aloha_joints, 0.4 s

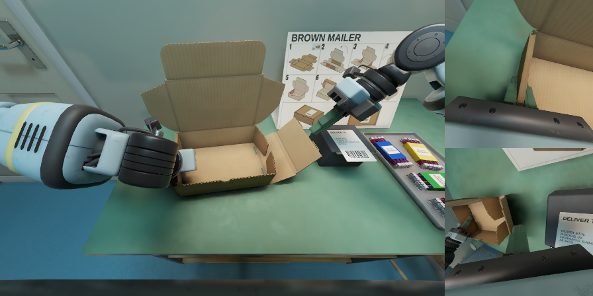R joints 121 58 -75 97 115 -85 32, 527 -251 111, -4 50 -86, 14 -85 -50, 0. L joints 129 34 -100 133 56 -92 109, 471 123 29, 54 8 -83, 14 -99 0, 9. Torso joints 292. Base. Head 0 50. Camera 225 0 388, 65 0 -76, 0 -100 0
[2.260, 0.589, -1.749, 2.317, 0.985, -1.607, 1.901, 0.08, 2.113, 1.015, -1.303, 1.695, 2.001, -1.481, 0.559, 0.00, 0.292, 0.000, 0.000, 0.000, 0.001, 0.868]

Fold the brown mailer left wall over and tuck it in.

[2.258, 0.588, -1.759, 2.321, 0.960, -1.613, 1.913, 0.06, 2.069, 0.985, -1.330, 1.784, 1.894, -1.392, 0.652, 0.00, 0.291, 0.000, 0.000, 0.000, 0.002, 0.868]
